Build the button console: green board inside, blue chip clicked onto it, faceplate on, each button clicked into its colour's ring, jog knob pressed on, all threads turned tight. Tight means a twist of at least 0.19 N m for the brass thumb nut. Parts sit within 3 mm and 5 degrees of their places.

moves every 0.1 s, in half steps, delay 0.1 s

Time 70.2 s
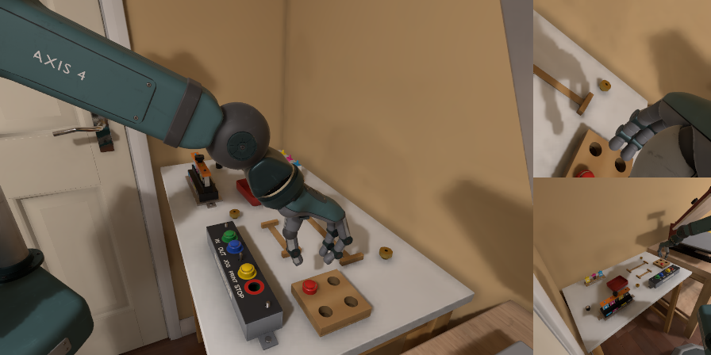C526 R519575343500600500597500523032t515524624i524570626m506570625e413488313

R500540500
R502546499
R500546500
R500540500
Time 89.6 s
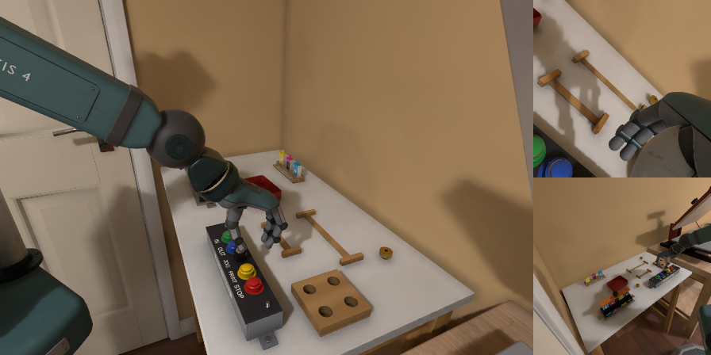C526 R496579357499600500592501538031t514525623i524570626m506570626e400485313

R499510498
R499490498t502498502
R502470499
R500454500
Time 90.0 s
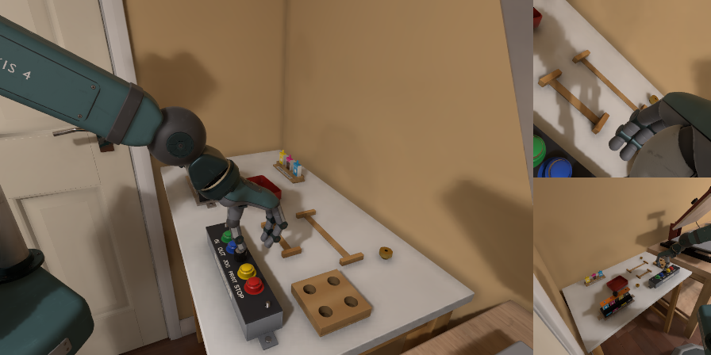C526 R496577357499600499592501539031t515524625i524570626m506570626e399485312

R499466498t500500499
Rt499501499
hold
R500500500
hold
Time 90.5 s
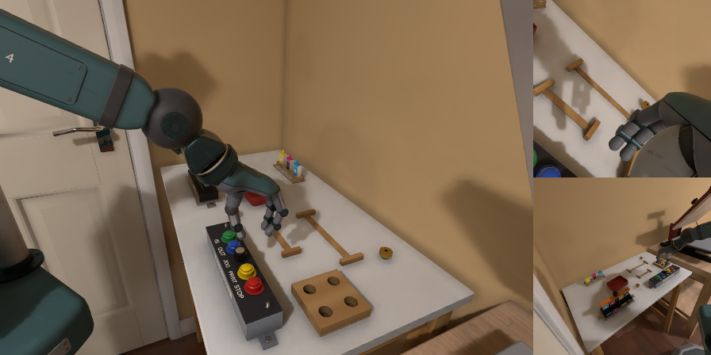C526 R496572357500600500592500539031t515524624i524570626m506570626e396484311

Rt499496501i499505501m500496498
Rt499485502i497517502m499483486
Rt500473500i496528500m499476469
Rt501469498i495530497m499480460
Rt501476497i494520496m501490465
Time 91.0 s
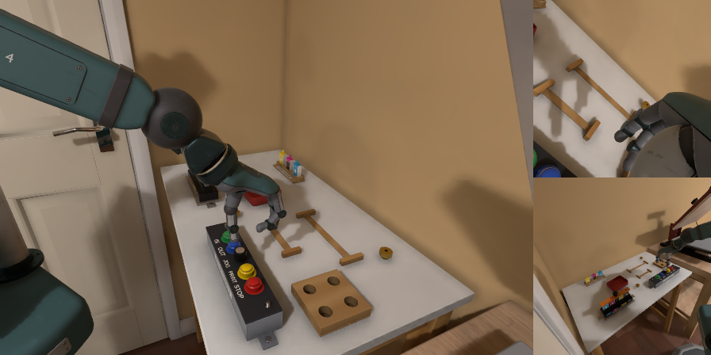C526 R496572357500600500592500539049t515506626i521591627m505549604e396484311

Rm501497478
Ri497503499
hold
hold
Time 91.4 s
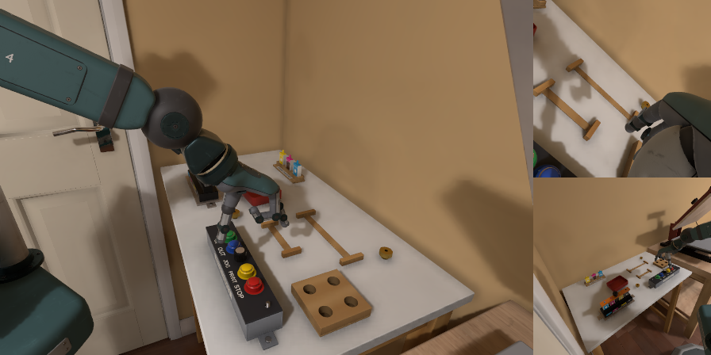C526 R496572357500600500592500539072t515488623i516606624m506543575e396484311

hold
R492502527500494500500t500511502i500494502
R482502560500486500500t500517502i500488502
R473504589500480500500t500515501
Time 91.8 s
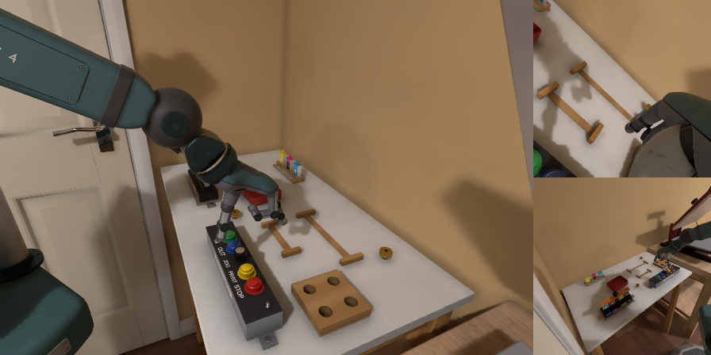C526 R495572360500600500591500541066t516493624i516603625m506543575e396484311

R469504606500476500500t500510500i500488500
R466506614500474500500t499509499i499490499
R465506617500474500500t499512500i499490500
R464506618502476499500t500513500i500488500
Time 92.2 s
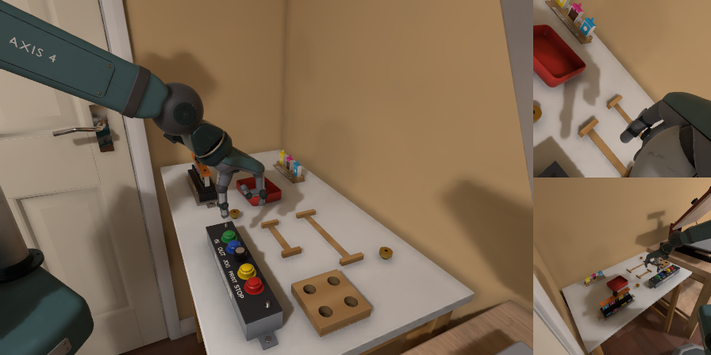C526 R489573381500600499583500556043t515508624i515587625m506543575e400485316

R464508615502478499500t500511500i500488500
R468514597502482499500t500509500i500488500
R476522574500486500500t500500499i500498500
R484524543t501505499i501493499m500500498
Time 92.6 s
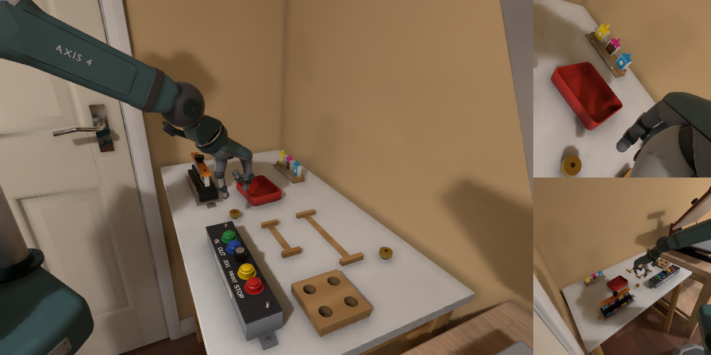C526 R483575401500600500573500568023t515521625i515574626m506543574e404487323

R492524518t500499500i500498500m500501500
R496514505502500499500t500505500i500492499m500500499
R498506501t500501500i500499500m500500501
R497502499500500500500t500505499i500495499m500499500
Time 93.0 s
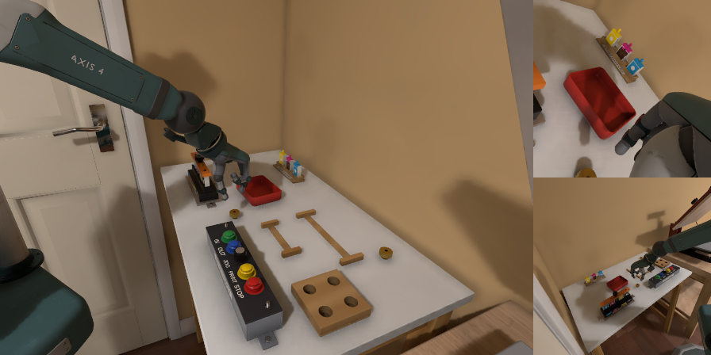C526 R482579405500600500572500570019t515523624i515569625m506544574e406489327

R499500498t500500501i500502500m500500501
R500500500t500499500
R500506500
R498516501
R497526499
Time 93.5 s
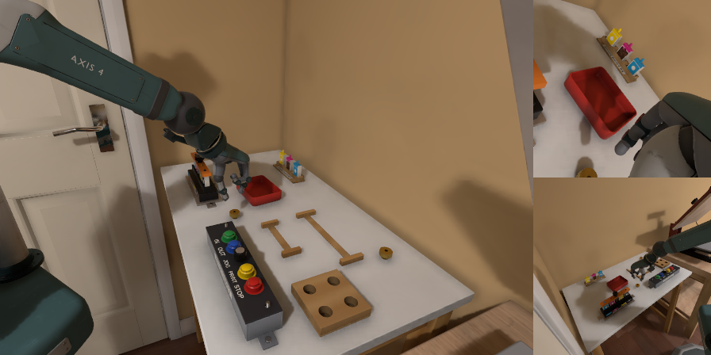C526 R482580405500600500572500570019t515523624i515570625m506543574e407489327

R500532500
R500534500
R500536500
R499532498
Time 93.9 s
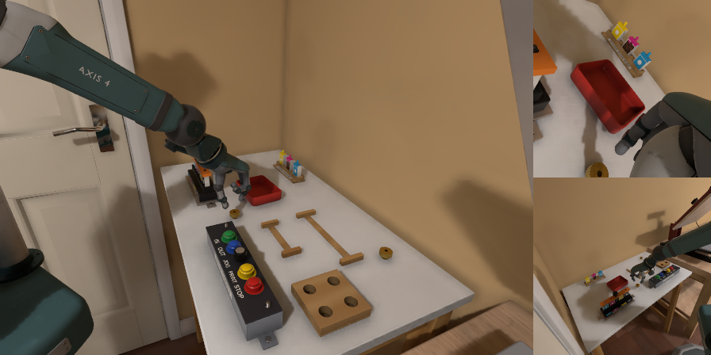C526 R482586405500600500572500570019t515523624i515570625m506543574e408490329

R499528498
R500520500
R500518500
hold
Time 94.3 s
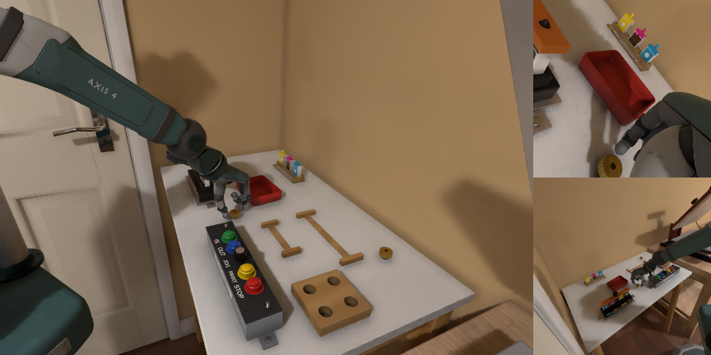C526 R482592405500600500572500570019t515523624i515570625m506543574e410491331

hold
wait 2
Rt500504500i500497500
hold
hold
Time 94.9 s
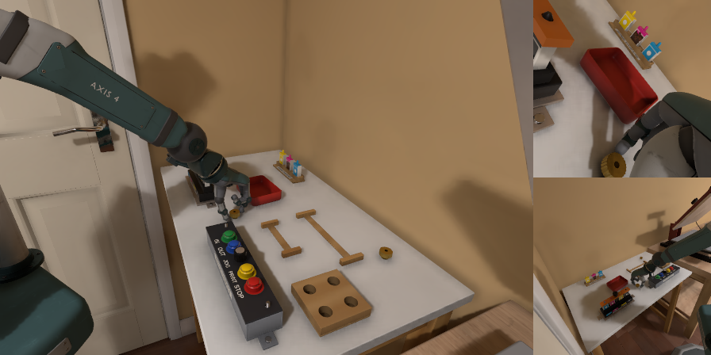C526 R482593405500600500572500570019t515523624i516570625m506543574e411491331

Rt500503500i500497500
Rt500503500
Ri500497500
Rt500503500i500497500
Rt500499500i500501500
Rt500504499i500496499m500500499
